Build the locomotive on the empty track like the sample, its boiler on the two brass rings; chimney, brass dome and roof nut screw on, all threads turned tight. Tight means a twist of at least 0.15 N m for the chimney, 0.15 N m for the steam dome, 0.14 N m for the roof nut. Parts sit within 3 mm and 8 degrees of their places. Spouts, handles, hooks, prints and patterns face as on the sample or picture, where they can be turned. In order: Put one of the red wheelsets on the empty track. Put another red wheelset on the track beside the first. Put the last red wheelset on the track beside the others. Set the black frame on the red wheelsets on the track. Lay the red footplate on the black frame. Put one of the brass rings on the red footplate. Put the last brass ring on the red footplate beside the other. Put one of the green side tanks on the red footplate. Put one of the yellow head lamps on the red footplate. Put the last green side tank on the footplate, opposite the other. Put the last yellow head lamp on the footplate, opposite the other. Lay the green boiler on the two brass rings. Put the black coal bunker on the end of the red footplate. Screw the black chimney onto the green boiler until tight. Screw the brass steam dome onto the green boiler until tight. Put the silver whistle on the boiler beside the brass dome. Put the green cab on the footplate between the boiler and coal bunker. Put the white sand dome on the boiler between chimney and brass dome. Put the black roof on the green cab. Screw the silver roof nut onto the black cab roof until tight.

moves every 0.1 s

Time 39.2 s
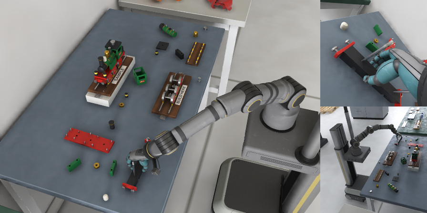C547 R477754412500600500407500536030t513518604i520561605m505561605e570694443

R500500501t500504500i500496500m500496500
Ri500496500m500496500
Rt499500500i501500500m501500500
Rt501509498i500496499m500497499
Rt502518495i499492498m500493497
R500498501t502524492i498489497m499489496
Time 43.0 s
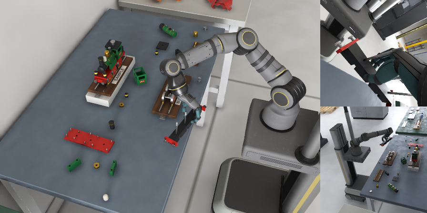C547 R526734455489598483586501450022t514522604i521557605m506557605e578684507

R521493520498472500500
R519494518499481500500
R513495513499490500500
hold
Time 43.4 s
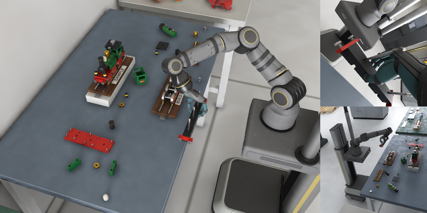C547 R531733460493598480595500468022t514522604i521557605m506557605e579684508

hold
R501498501
hold
hold
B502497500
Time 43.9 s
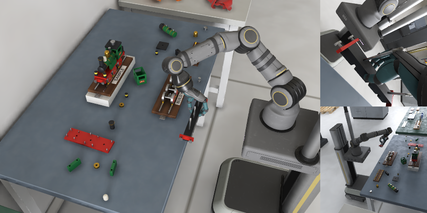C547 R532733460493598480595500469022t514522604i521557605m506557605e579684509

B507490500
B515480499
B523469499
B530460498
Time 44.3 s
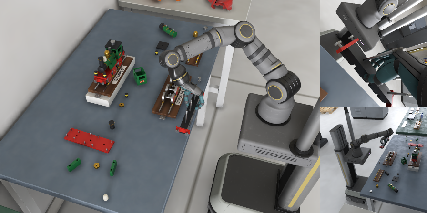C547 R529733469493598480595500469022t514522604i521557605m506557605e577684518

B534453498
B537449498
B538448499
B537450499
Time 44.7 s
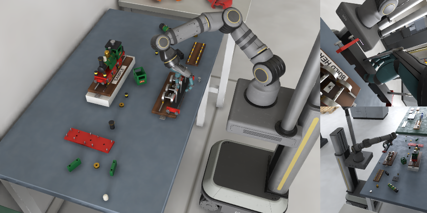C547 R520733498493598480595500469022t514522604i521557605m506557605e569684542

B534454498
R501498500 B530460498
B524468499
B516478499
